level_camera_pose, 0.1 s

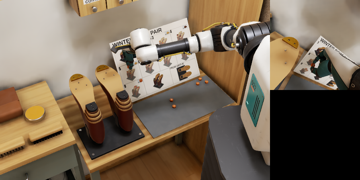R -67 946 1183, 0 100 0, -40 0 92, 4, tips 15 34 124, 15 61 125, 6 44 67, -10 41 60, -21 41 54. Base. Camera 1912, -3 68 73, 100 4 0
R483737546500600500460500592004t500500500i500500500m500500500r500500500l500500500 B500500500

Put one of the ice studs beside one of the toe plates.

R470726540500600500444500583000t500504499i500496499
